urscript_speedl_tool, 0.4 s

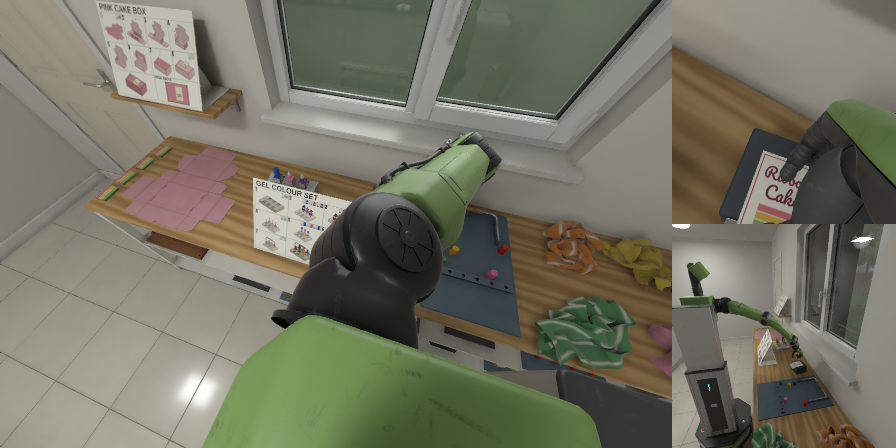R 303 688 592, -30 93 -21, 21 28 94, 25, tips 15 19 124, 15 74 125, 7 44 74, -10 40 66. Base. Head -72 56. Camera 1585, 0 83 56, 100 0 0

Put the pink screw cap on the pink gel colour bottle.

speedl(in_tool([0.000, 0.000, 0.000, 0.00, 0.00, 0.00]), a=5)
rq_move(190)
set_thumb([0.000, 0.000, 0.000])
set_index([0.000, 0.000, 0.000])
set_middle([0.000, 0.000, 0.000])
set_ring([0.000, 0.000, 0.000])
set_base([-0.088, 0.000, 0.000])
set_head([0.00, 0.00])
